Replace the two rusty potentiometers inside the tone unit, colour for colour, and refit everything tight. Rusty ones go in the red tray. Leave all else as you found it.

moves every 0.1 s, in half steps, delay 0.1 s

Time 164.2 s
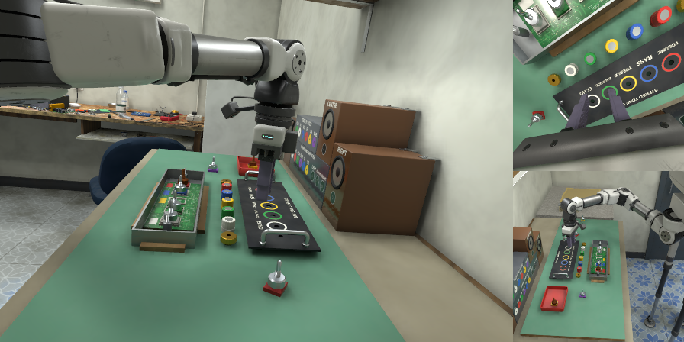C516 R510547382500600500518500598035e446497320

R505502391500510500500
R505502391499510502500
R506500389499510502500
R505500391500508500500
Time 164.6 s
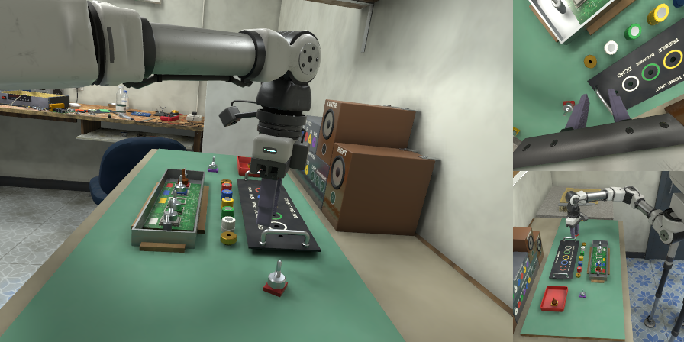C516 R511547358500600500525500597035e436498309

R503502390498508499500
R503502390498510499500
R506502389500510500500
R506502389500510500500
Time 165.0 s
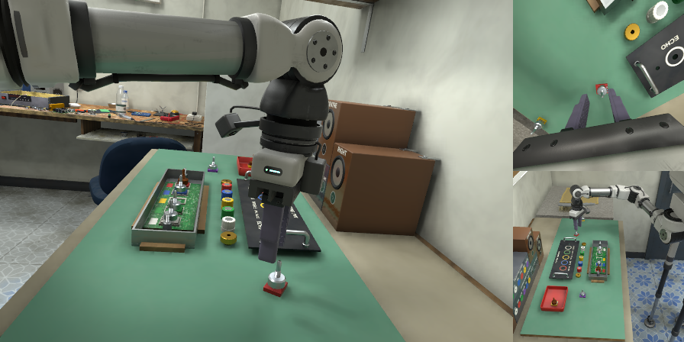C516 R512548334500600500532500595035e428499302

R506502389500510500500
R505502391500510500500
R503502390500510500500
R504502395498510499500
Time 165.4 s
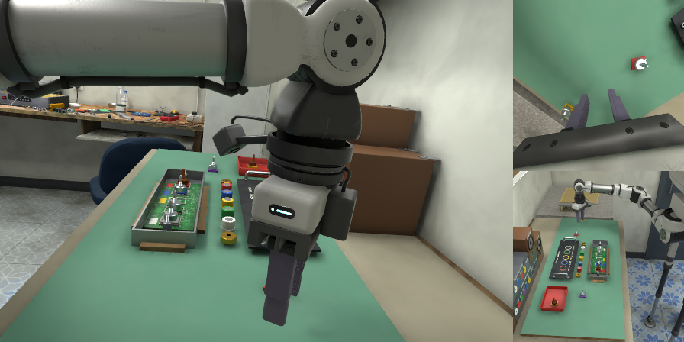C516 R513548311500600501539499592035e424500299

R505502401498510499500
R506504416497510500500
R503506437499510502500
R502504464500506500500
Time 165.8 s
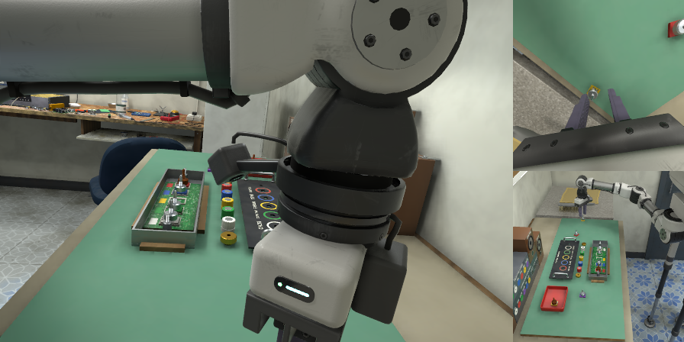C516 R514549291500600500545500589035e424501298

R502502484
R501500496
hold
hold
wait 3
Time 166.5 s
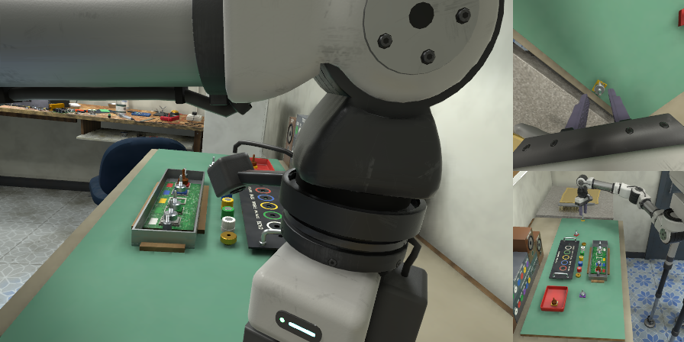C516 R514549288500600500547500588035e425502299

R503512502
R506524502
R504534501
R501534498
R498528499
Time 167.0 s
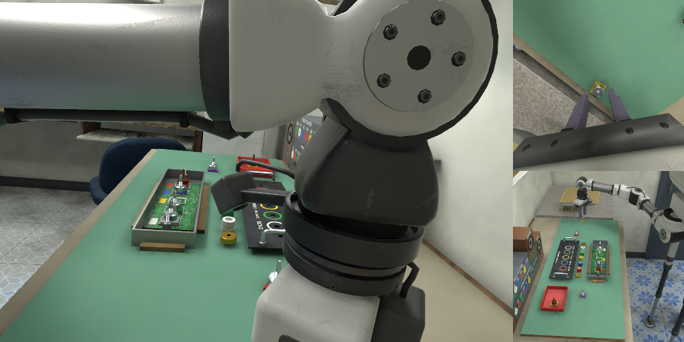C516 R515554288500600500547500588035e425504299

R500520500
R500514500
R500510500
hold
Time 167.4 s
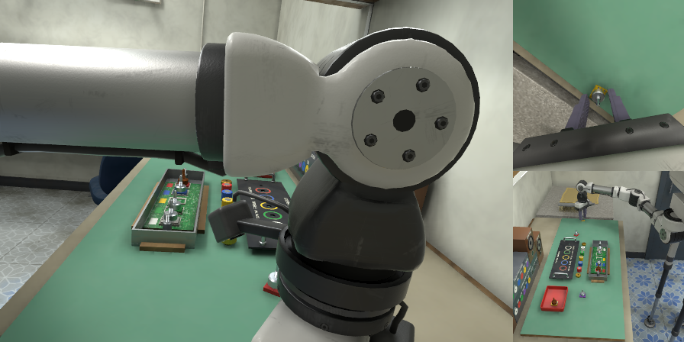C516 R515558288500600500547500588035e425506298

hold
hold
R502500501500502500465
hold
R500500500
